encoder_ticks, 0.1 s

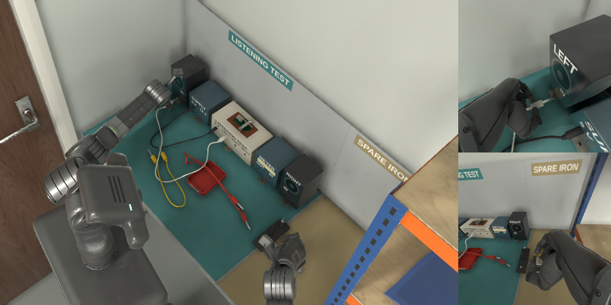R joints 31 39 -44 123 36 -60 73, 426 -47 994, 0 64 -77, 100 0 0, 10, tips 18 29 107, 18 65 108, 6 43 74, -10 40 66, -22 39 60. L joints 17 41 6 66 13 -70 93, 456 634 829, 39 -13 -91, 17 -96 21, 2, tips 18 -34 106, 18 -57 108, 7 -46 62, -10 -44 55, -23 -42 50. Torso joints 377. Base. Camera -63 -465 2311, 34 46 -82, 85 -53 5
2398,2497,1544,3447,2463,1361,2884,10,18,29,107,18,65,108,6,43,74,-10,40,66,-22,39,60,2247,2515,2115,2795,2193,1247,3103,2,18,-34,106,18,-57,108,7,-46,62,-10,-44,55,-23,-42,50,377,0,0,2048

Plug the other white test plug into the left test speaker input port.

2397,2497,1544,3447,2462,1361,2884,10,18,28,106,18,65,108,6,43,75,-10,41,66,-21,39,60,2247,2515,2115,2796,2193,1247,3103,0,19,-43,102,21,-48,102,7,-45,63,-10,-43,55,-22,-42,50,377,0,0,2048
